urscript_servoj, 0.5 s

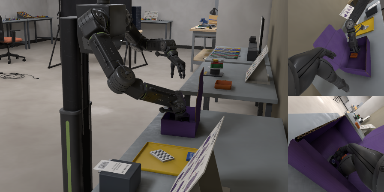R joints 36 28 -66 72 80 -44 -69, 479 -73 836, 14 0 -99, 1 100 1, 36, tips 12 15 105, 20 64 105, 5 64 105, -9 35 49, -18 34 44. L joints 7 59 -25 130 57 -50 -2, 413 170 1048, 12 -14 -98, -66 73 -18, 81, tips 13 11 103, 20 -89 104, 5 -89 105, -8 -34 55, -18 -33 50. Torso joints 889. Base. Camera 672 -1698 1458, -22 94 -27, 97 24 2
servoj([0.6343, 0.4913, -1.1605, 1.2547, 1.3992, -0.7689, -1.2072]) # right
rq_move(141) # right
set_thumb([0.012, 0.015, 0.105]) # right
set_index([0.020, 0.064, 0.105]) # right
set_middle([0.005, 0.064, 0.105]) # right
set_ring([-0.009, 0.035, 0.049]) # right
set_little([-0.018, 0.034, 0.044]) # right
servoj([0.1193, 1.0226, -0.4419, 2.2614, 0.9944, -0.8755, -0.0307]) # left
rq_move(0) # left
set_thumb([0.013, 0.011, 0.103]) # left
set_index([0.020, -0.089, 0.104]) # left
set_middle([0.005, -0.089, 0.105]) # left
set_ring([-0.008, -0.034, 0.055]) # left
set_little([-0.018, -0.033, 0.050]) # left
set_torso([0.889])
set_base([0.000, 0.000, 0.0000])

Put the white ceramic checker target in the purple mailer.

servoj([0.6667, 0.5951, -1.1573, 1.4913, 1.3226, -0.8327, -1.0089]) # right
rq_move(135) # right
set_thumb([0.012, 0.014, 0.105]) # right
set_index([0.020, 0.065, 0.105]) # right
set_middle([0.005, 0.065, 0.105]) # right
set_ring([-0.009, 0.034, 0.054]) # right
set_little([-0.018, 0.033, 0.048]) # right
servoj([0.1185, 1.0228, -0.4416, 2.2626, 0.9932, -0.8754, -0.0298]) # left
set_thumb([0.013, 0.010, 0.103]) # left
set_ring([-0.009, -0.034, 0.055]) # left
set_little([-0.018, -0.033, 0.051]) # left
set_base([0.000, 0.000, 0.0002])
